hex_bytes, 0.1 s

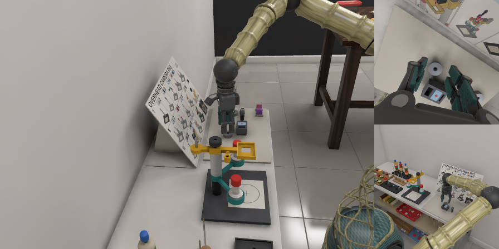R 100 688 1021, 0 100 0, -8 0 100, 52. Camera 1529, -4 55 83, 100 8 0

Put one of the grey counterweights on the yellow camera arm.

7EC7F684E7F580880A893
